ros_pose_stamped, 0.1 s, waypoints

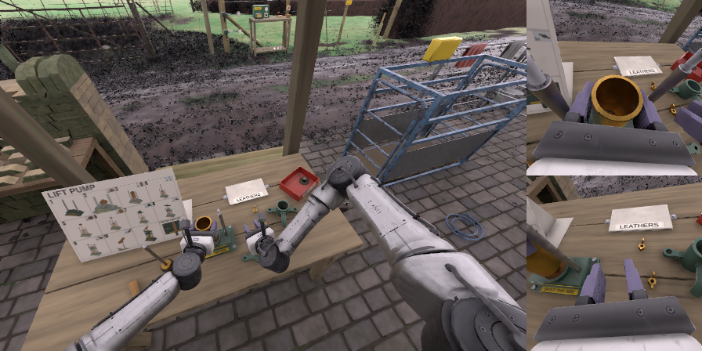R 494 -237 866, 89 -19 -42, -21 -98 0, 31. L 592 -104 909, 70 -64 -31, -67 -74 0, 58. Base. Camera 219 -52 1522, 50 -45 -74, -66 -75 0
right_pose: {position: {x: 0.4940, y: -0.2374, z: 0.8663}, orientation: {x: 0.838, y: -0.090, z: 0.535, w: 0.056}}
right_gripper: {position: 0.0313}
left_pose: {position: {x: 0.5924, y: -0.1042, z: 0.9095}, orientation: {x: 0.756, y: -0.291, z: 0.547, w: 0.210}}
left_gripper: {position: 0.0578}
base: {forward: 0.0000, left: 0.0000, turn_left: 0.000}

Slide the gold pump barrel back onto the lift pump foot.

right_pose: {position: {x: 0.4944, y: -0.2377, z: 0.8666}, orientation: {x: 0.838, y: -0.090, z: 0.536, w: 0.056}}
left_pose: {position: {x: 0.5915, y: -0.1053, z: 0.9013}, orientation: {x: 0.755, y: -0.291, z: 0.548, w: 0.211}}
left_gripper: {position: 0.0478}
base: {forward: 0.0003, left: 0.0004, turn_left: 0.000}
